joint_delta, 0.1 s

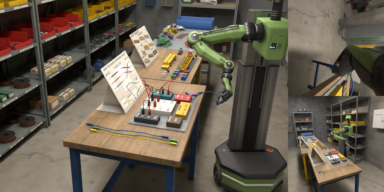R joints -44 82 139 -63 31, 351 -386 867, 19 -65 -74, 88 45 -17, 1, tips 15 37 124, 16 60 126, 7 45 62, -10 43 56. Torso joints 676. Base. Camera 2155 -878 1676, -92 2 -40, 2 100 1

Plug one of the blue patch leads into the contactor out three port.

R525458493418490499t501512496i502486496m500500500r500500500 T501 B500500500
